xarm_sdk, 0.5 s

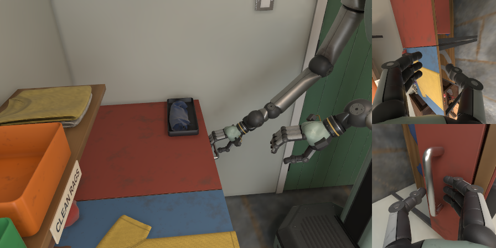R 610 -217 718, 79 -1 -62, 62 0 79, 35, tips 0 -26 145, 23 28 147, 0 27 147, -23 27 147. L 472 156 972, 72 -21 -67, -64 20 -74, 49, tips 0 34 145, 23 -33 147, 0 -33 147, -23 -33 147. Base. Camera 814 790 1511, -6 -84 -54, -100 9 -3
right.set_servo_cartesian([610.3, -216.8, 717.8, 128.2, 0.4, 89.6])
right.set_gripper_position(237)
right.move_thumb(0.0, -25.7, 145.1)
right.move_index(23.0, 27.7, 147.0)
right.move_middle(0.0, 27.1, 147.0)
right.move_ring(-23.0, 27.1, 147.1)
left.set_servo_cartesian([472.1, 156.1, 972.0, -131.9, 0.8, -106.9])
left.set_gripper_position(330)
left.move_thumb(0.0, 33.9, 145.3)
left.move_index(23.0, -32.7, 147.0)
left.move_middle(0.0, -32.7, 147.1)
left.move_ring(-23.0, -32.7, 146.8)
base.move(0.0, 0.0, 0.0)

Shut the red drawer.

right.set_servo_cartesian([574.6, -216.6, 743.9, 128.3, 0.5, 89.6])
right.set_gripper_position(267)
right.move_thumb(0.0, -29.0, 145.1)
right.move_index(23.0, 27.1, 147.0)
right.move_middle(0.0, 27.5, 147.0)
right.move_ring(-23.0, 26.6, 146.5)
left.set_servo_cartesian([471.8, 156.1, 972.0, -131.9, 0.9, -106.9])
left.set_gripper_position(334)
left.move_thumb(0.0, 34.3, 145.3)
left.move_index(23.0, -32.2, 147.1)
left.move_middle(0.0, -33.0, 147.1)
left.move_ring(-23.0, -32.2, 146.8)
base.move(0.1, 0.1, 0.0)
